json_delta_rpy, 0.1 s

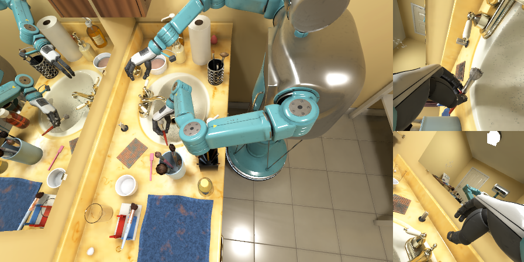R 671 22 201, 34 31 -89, 77 46 45, 38, tips 15 20 124, 21 74 126, 4 73 125. L 551 207 46, -8 54 -84, -90 -39 -17, 7, tips 15 -35 124, 21 -58 125, 4 -57 126. Base. Camera 274 541 859, 14 -40 -91, -98 -15 -8

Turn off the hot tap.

{"right": {"position": {"x": -4.8, "y": 10.7, "z": -14.3}, "grip": 0.39}, "left": {"position": {"x": 7.6, "y": 24.5, "z": 8.7}, "rotation": {"roll": -0.7, "pitch": 0.4, "yaw": 0.1}, "grip": 0.00}}
